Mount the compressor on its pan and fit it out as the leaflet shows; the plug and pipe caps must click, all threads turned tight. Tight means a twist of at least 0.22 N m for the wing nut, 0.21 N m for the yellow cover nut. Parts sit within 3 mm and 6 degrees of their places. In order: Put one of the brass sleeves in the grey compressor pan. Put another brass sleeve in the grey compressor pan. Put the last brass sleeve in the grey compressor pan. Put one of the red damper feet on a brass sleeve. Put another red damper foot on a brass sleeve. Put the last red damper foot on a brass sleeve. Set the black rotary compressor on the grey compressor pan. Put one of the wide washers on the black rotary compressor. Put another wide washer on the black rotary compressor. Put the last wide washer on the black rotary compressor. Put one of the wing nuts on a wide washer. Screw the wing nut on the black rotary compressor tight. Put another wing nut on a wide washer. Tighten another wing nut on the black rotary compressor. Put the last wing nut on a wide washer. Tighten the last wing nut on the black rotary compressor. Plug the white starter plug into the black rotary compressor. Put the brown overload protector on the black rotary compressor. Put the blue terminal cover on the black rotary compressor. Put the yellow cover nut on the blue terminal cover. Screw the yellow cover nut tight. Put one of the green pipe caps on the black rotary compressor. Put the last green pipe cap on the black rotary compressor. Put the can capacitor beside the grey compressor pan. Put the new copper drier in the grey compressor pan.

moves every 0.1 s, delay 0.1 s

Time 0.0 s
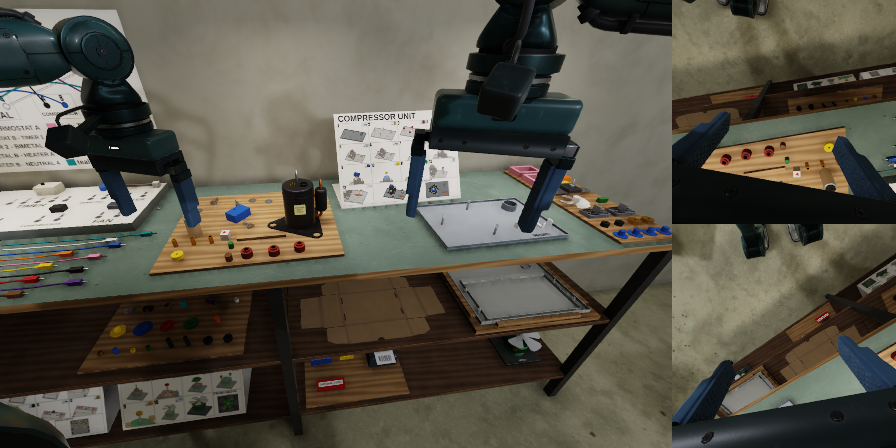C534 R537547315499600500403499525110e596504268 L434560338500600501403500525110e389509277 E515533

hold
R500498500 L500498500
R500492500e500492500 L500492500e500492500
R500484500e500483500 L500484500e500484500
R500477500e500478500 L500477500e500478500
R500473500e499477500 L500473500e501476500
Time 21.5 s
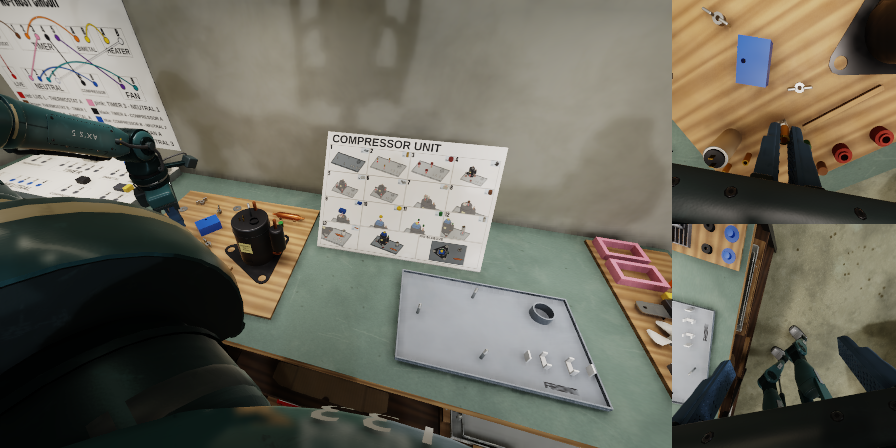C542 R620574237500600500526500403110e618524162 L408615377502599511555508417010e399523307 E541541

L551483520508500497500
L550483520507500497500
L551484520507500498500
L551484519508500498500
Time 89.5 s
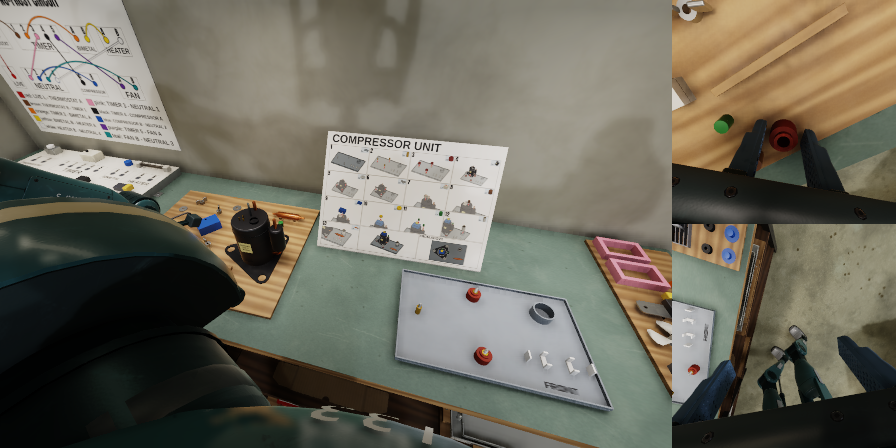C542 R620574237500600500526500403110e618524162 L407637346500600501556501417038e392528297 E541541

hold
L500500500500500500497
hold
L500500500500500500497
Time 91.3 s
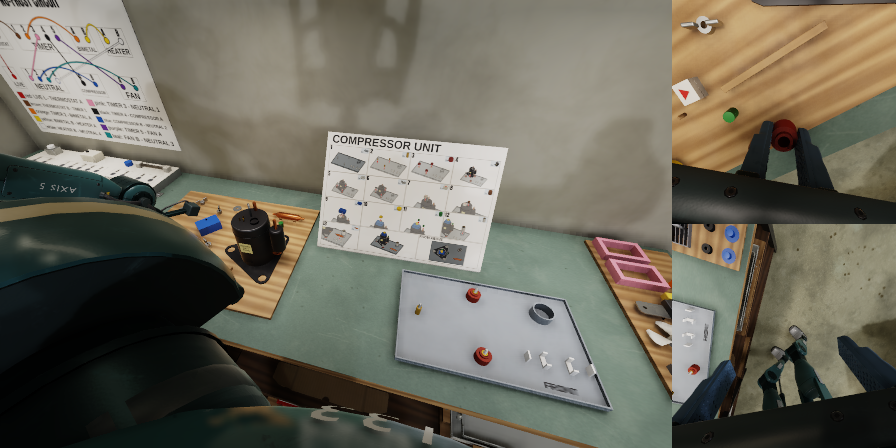C542 R620574237500600500526500403110e618524162 L410627346500600501556501417025e391524292 E541541

L552491493
L554493493
L554493492
L554493493
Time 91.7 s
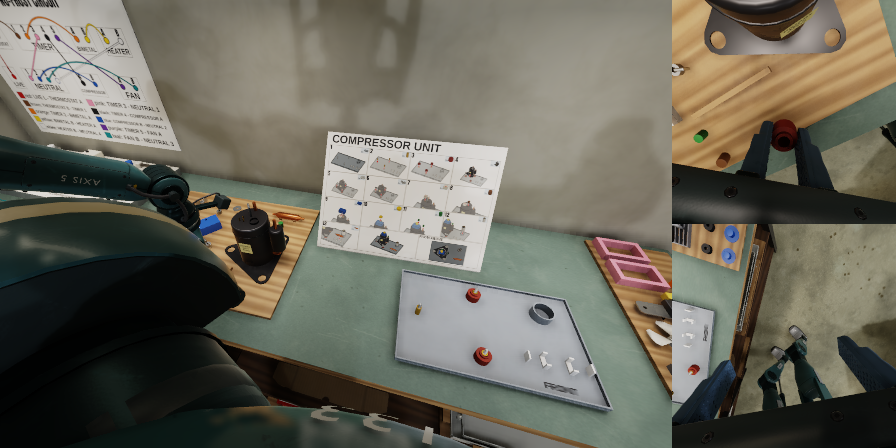C542 R620574237500600500526500403110e618524162 L431622343500600501556501417025e392525296 E541541

L554494493500501500500
L554495493
L554495493
L554496493
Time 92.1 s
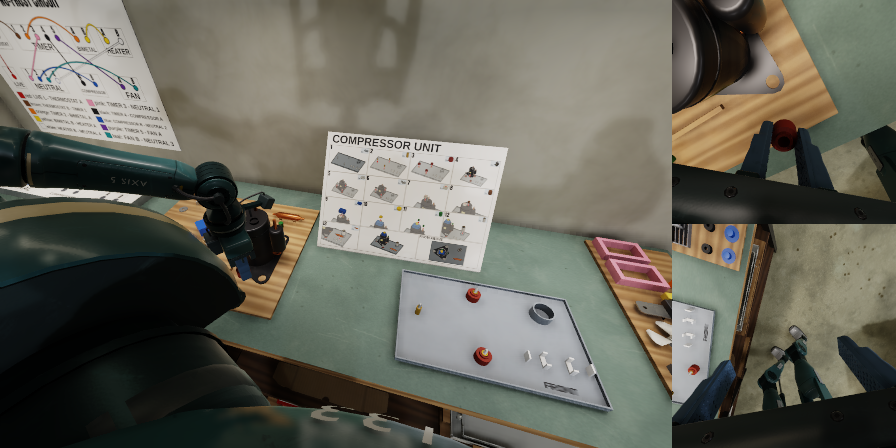C542 R620574237500600500526500403110e618524162 L456619340499600501555501416025e398535310 E541541

L554497493
L554498493
L554499492
L555500492e541533531
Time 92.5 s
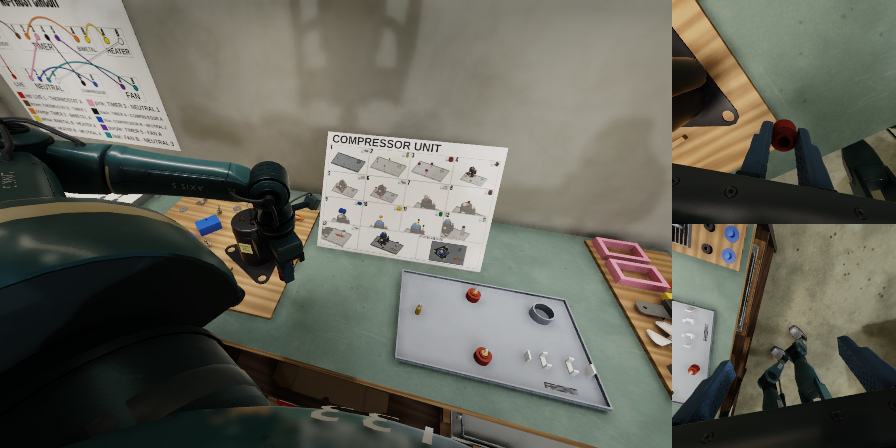C542 R620574237500600500526500403110e618524162 L479618338499600501555501416025e411550324 E541541

L554501493500501499500e546528528
L554502493e550524525
L554503493e553523521
L554503493e554522516
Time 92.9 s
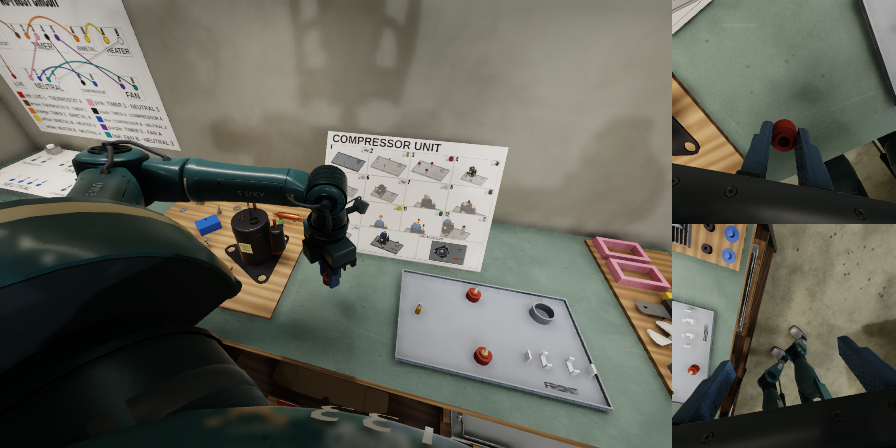C542 R620574237500600500526500403110e618524162 L502619335500600501554501416025e431561335 E541541

L554504492
L554504493
L553504493500501500500
L551504493
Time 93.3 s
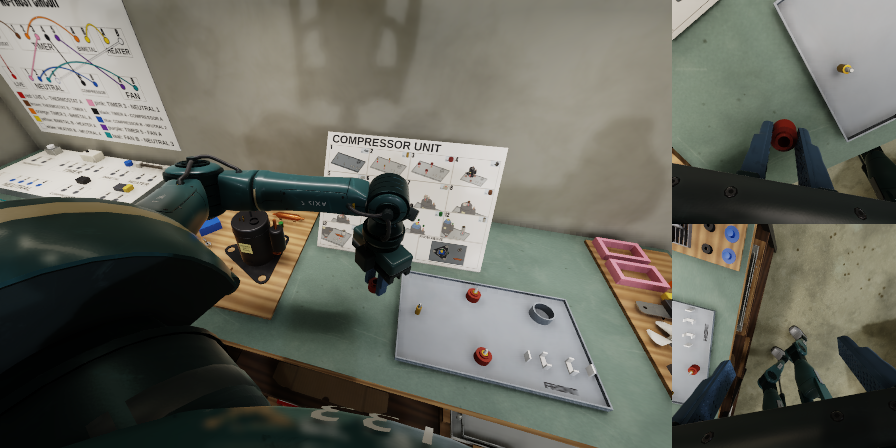C542 R620574237500600500526500403110e618524162 L525621332499600500554501416025e454568339 E541541

L545505493
L537507495
L522512497
L509515499
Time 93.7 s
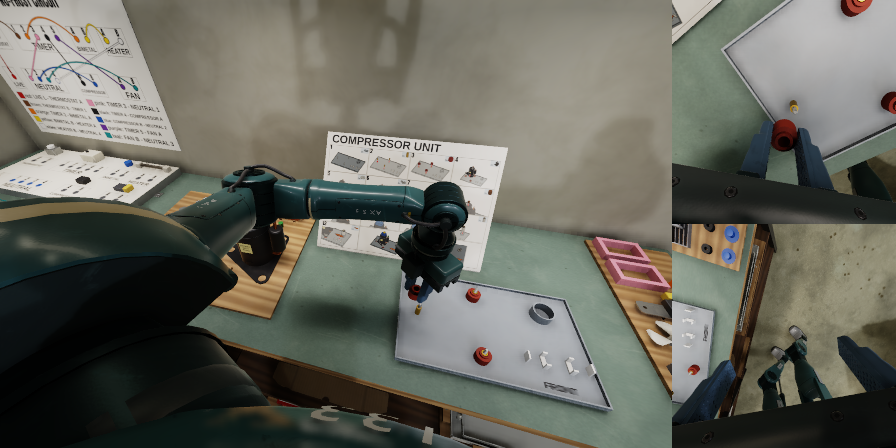C542 R620574237500600500526500403110e618524162 L543623330499600500554501416025e470571337 E541541

L501511500
L500504500
hold
hold
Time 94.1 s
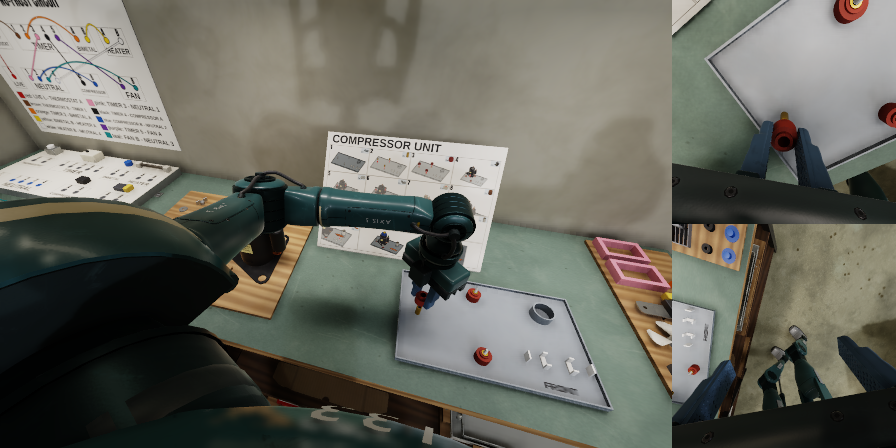C542 R620574237500600500526500403110e618524162 L544627330499600500553501415025e470573337 E541541

L500505500
L500510500
L501511500
L501510500
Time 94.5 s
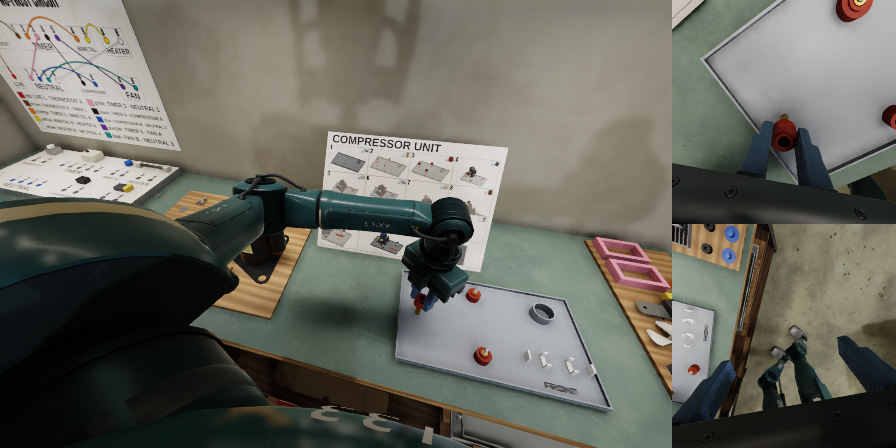C542 R620574237500600500526500403110e618524162 L544630330499600500553501416025e470574336 E541541

L500508500
L499506500
L500504500
L500504500
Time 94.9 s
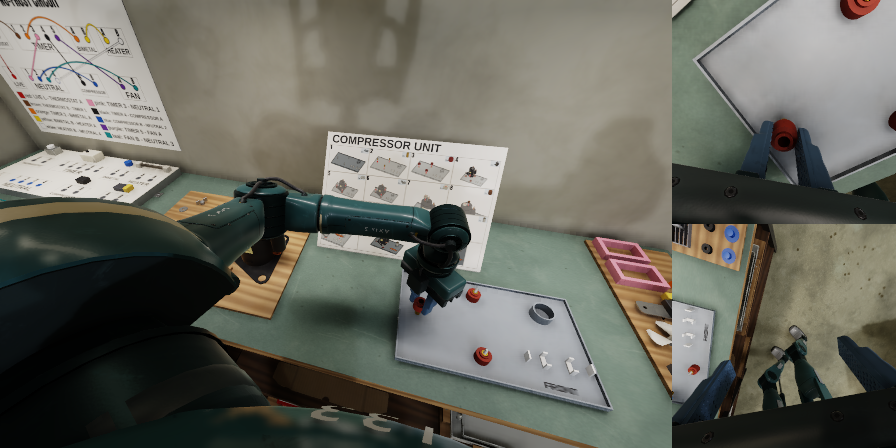C542 R620574237500600500526500403110e618524162 L544633330499600500553501415025e470575336 E541541

hold
L500501500
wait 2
L500505500
L500509500
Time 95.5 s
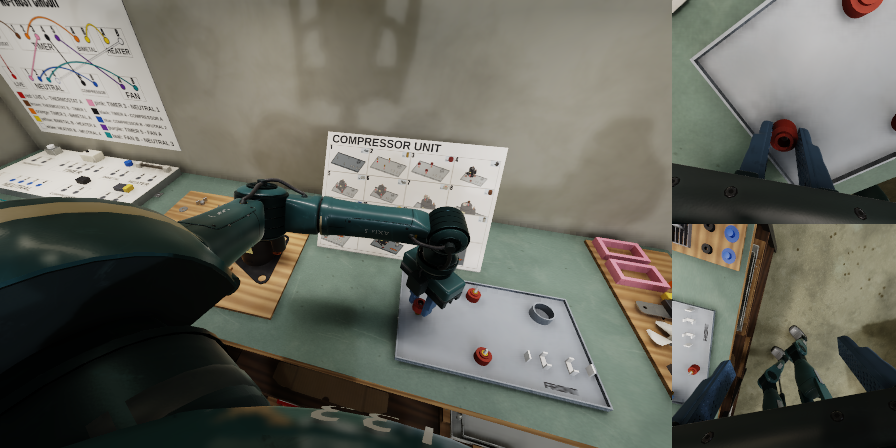C542 R620574237500600500526500403110e618524162 L544634330500600501553501415026e470575336 E541541

L500511500
L501509499500500500511
L500506499
L500502500
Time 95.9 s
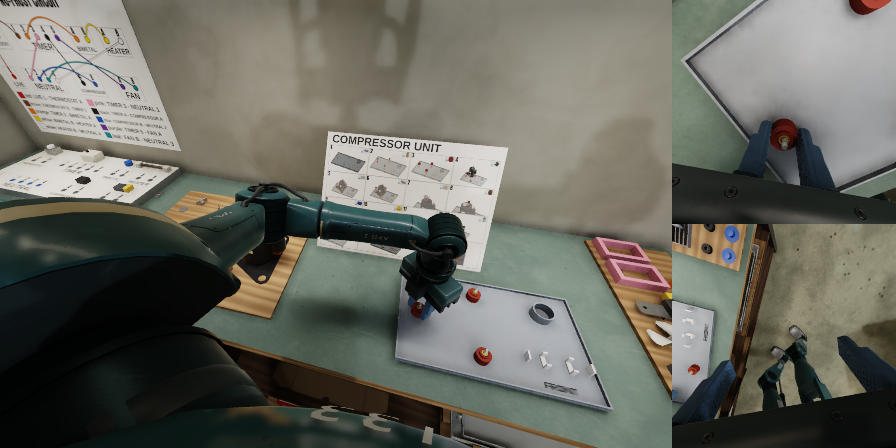C542 R620574237500600500526500403110e618524162 L544638330499600500554501416036e471577335 E541541

hold
L500498500
L500491500
L498483499
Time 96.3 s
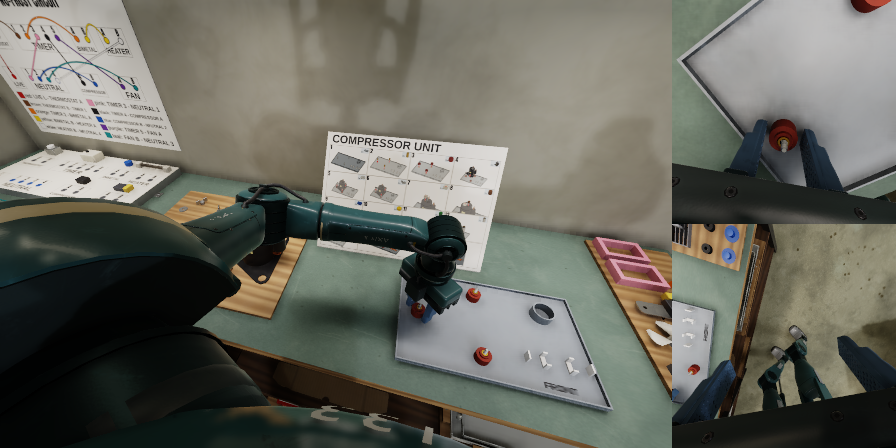C542 R620574237500600500526500403110e618524162 L544638330499600500554501416037e470576335 E541541

L492475494
L485472489
L481474487
L481478487
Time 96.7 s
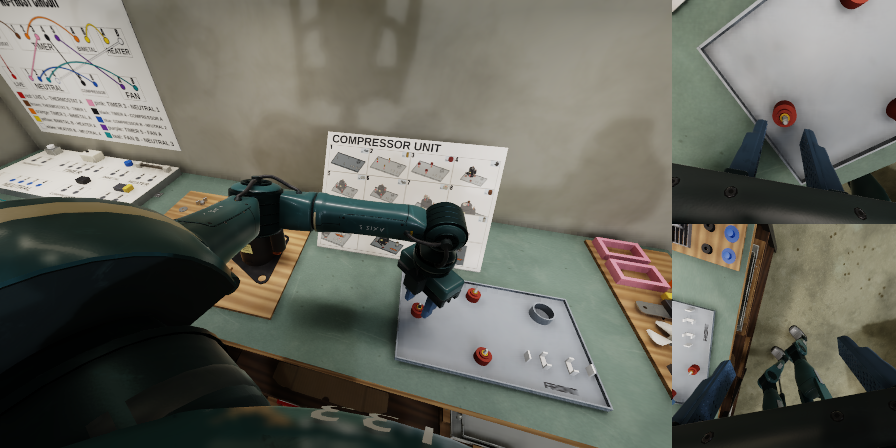C542 R620574237500600500526500403110e618524162 L540627327500600501554501416037e466573337 E541541

L485483489
L489488492
hold
L498498498
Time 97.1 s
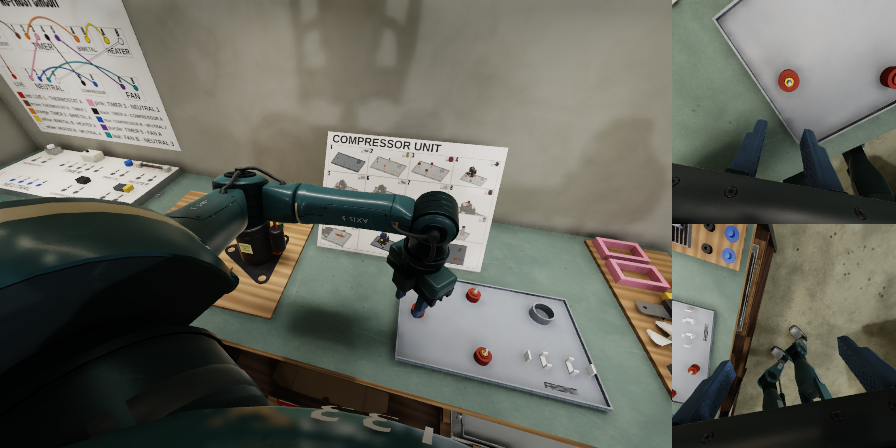C542 R620574237500600500526500403110e618524162 L535621323500600501554501416037e462571338 E541541

L500500500
hold
hold
hold
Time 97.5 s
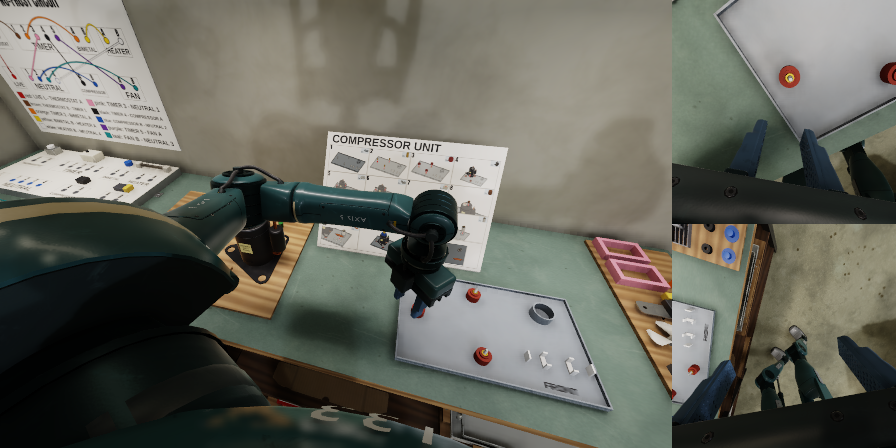C542 R620574237500600500526500403110e618524162 L534621322500600500554501416037e462571338 E541541

B499502503
B499506514
B498511528
B498517543
B497523556
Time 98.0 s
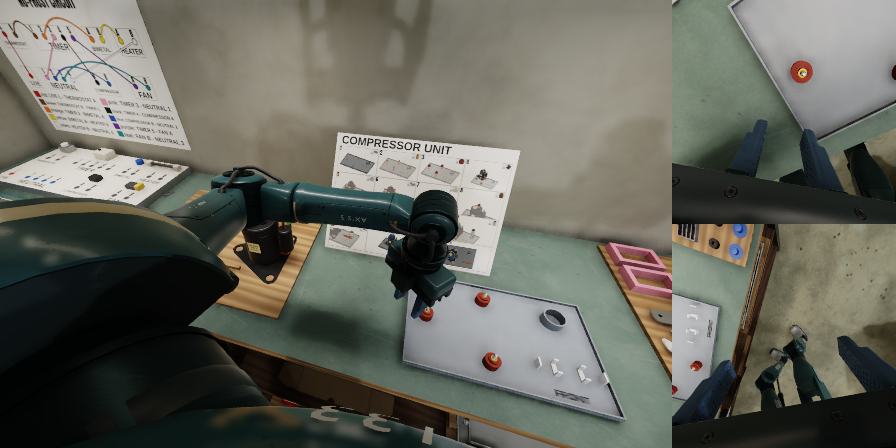C542 R620574237500600500526500403110e618524165 L534621322499600501554501416037e459571338 E540541

B496527566
B494529572
B494530574
B494530574
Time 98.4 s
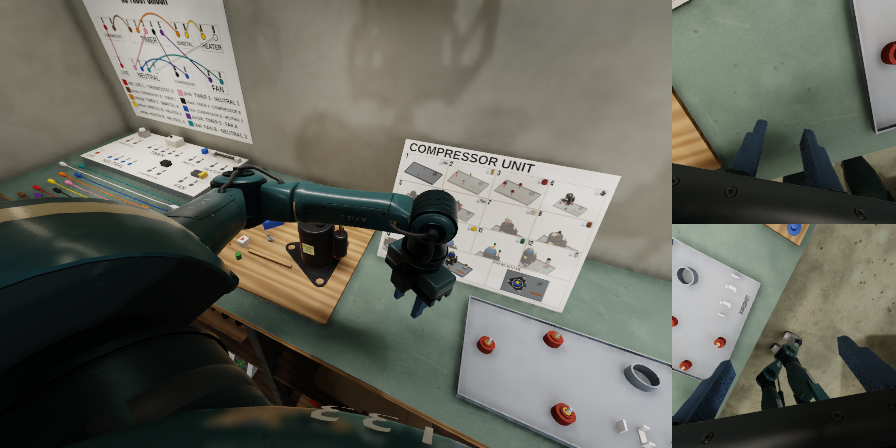C542 R620574237500600500526500403110e618524162 L534621322499600500554501416037e462571338 E540541

B495529571
B496526564
B497522554
B497517542
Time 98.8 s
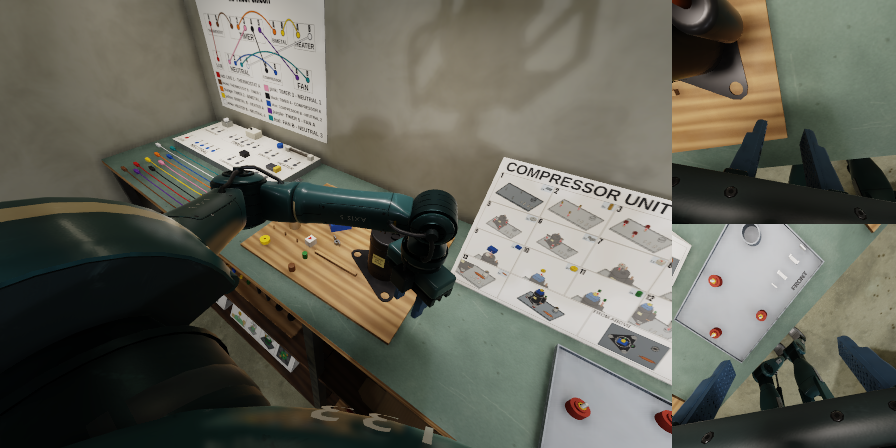C542 R620574237500600500526500403110e618524162 L534621322500600500554500416037e462571338 E541541

B498511528
B499504512
hold
hold
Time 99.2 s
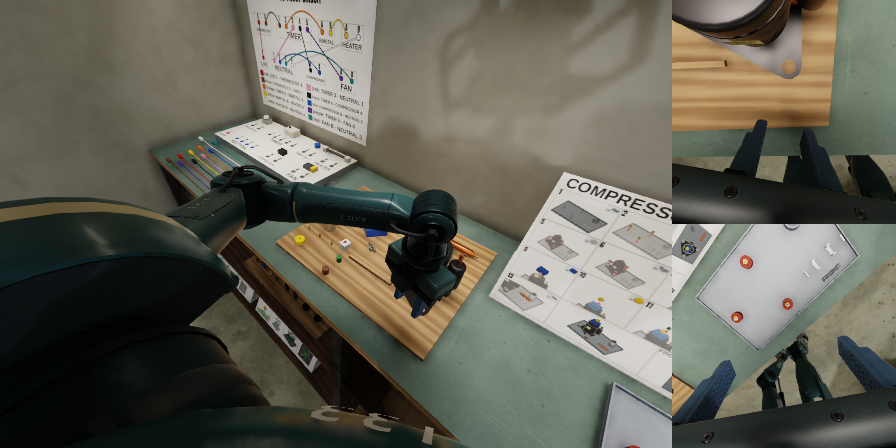C542 R620574237500600500526500403110e619524162 L534621322500600500553500416037e463571338 E541541

hold
hold
L500491501
R500499500 L501482501
